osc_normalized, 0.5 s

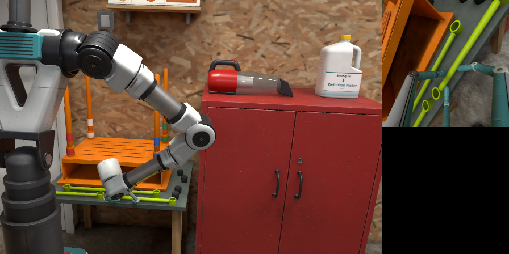R 423 -181 468, 71 -2 -71, -71 1 -71, 40, tips 0 0 194, 33 22 186, -32 22 187. Base. Camera -821 -520 1154, 96 6 -28, 7 -100 3

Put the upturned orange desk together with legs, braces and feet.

[0.040, 0.253, 0.399, 0.069, -0.148, 0.144, 0.52, 0.000, 0.000, 0.000, 0.000, 0.000, 0.000, 0.000, 0.000, 0.000, 0.000, 0.000, 0.000]
